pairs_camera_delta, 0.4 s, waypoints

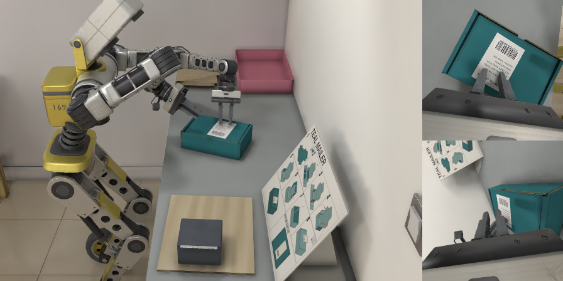R -53 -102 1764, 83 56 -3, -42 67 61, 14. L 55 -74 1835, -4 99 12, -99 -5 9, 26. Base. Camera 1001, 0 -85 -53

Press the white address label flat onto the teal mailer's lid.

R: position x=+1 y=-2 z=-11 rotation rx=+0.0 ry=+0.0 rz=+0.1 | L: position x=-4 y=+9 z=-9 rotation rx=+0.5 ry=-0.3 rz=+0.4 grip=+1 | base forward=+0 left=+0 turn_left=+0.0
